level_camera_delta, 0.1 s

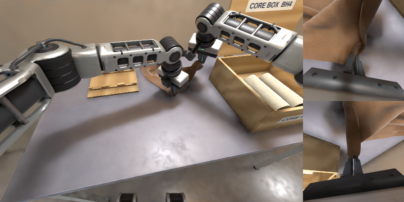R 225 299 506, 27 87 41, -84 0 55, 5. L 99 378 395, 22 96 20, 66 0 -75, 6. Base. Head 0 49. Camera 397, 0 75 66, 100 0 0

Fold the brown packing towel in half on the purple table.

R498494496499503501498 L497490499499499501501 B500500500
